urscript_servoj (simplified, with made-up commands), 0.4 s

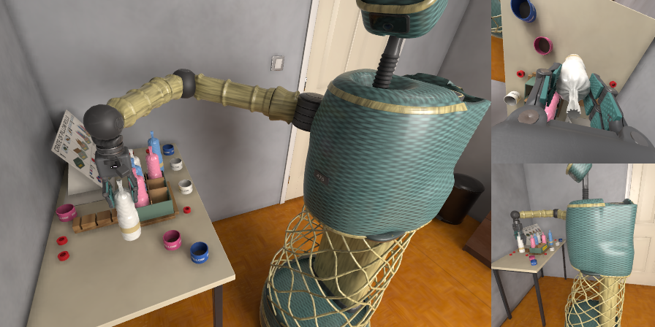R joints 97 50 89 103 95 92 -32, 751 -235 242, 1 0 -100, 100 -9 1, 50. Torso joints 617. Base. Camera 743 433 737, -44 -72 -54, -87 49 5
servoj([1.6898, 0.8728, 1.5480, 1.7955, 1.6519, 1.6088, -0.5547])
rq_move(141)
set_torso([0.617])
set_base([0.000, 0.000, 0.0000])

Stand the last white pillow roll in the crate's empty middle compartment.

servoj([1.7294, 1.0341, 1.5515, 2.0015, 1.6956, 1.6368, -0.5074])
rq_move(163)
set_base([0.000, 0.000, 0.0002])
